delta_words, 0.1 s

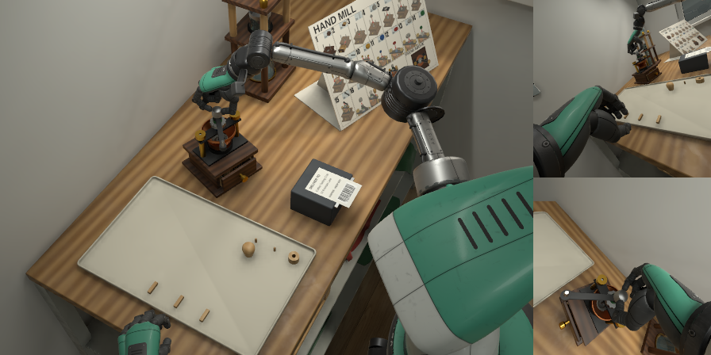R -124 956 967, 0 100 0, -97 0 25, 11, tips 18 28 107, 18 64 108, 6 44 66, -10 40 59, -21 40 53. L -201 1036 452, 13 83 54, 20 51 -84, 16, tips 15 -32 124, 21 -62 125, 4 -62 125, -13 -63 122, -28 -65 109. Base. Camera 2004, -1 78 63, 100 1 0

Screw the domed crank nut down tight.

R right 1 down 1 away 1 cw 28 close 11t500507497i502492496m500500498r500501499l500500499 L right 0 tipaway 0 open 1t500500500i500500500m500499500r500499500l500501500 B500500500
